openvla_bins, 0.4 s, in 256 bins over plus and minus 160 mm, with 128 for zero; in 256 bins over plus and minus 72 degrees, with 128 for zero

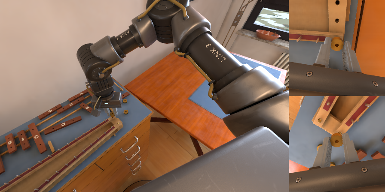R -149 79 582, 0 65 76, -100 3 -2, 22. L -523 321 386, 0 65 76, -85 40 -34, 22. Base. Camera 1522, 0 -65 -76

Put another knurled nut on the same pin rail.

123 131 132 128 126 126 0 128 128 128 128 128 128 0 128 128 128
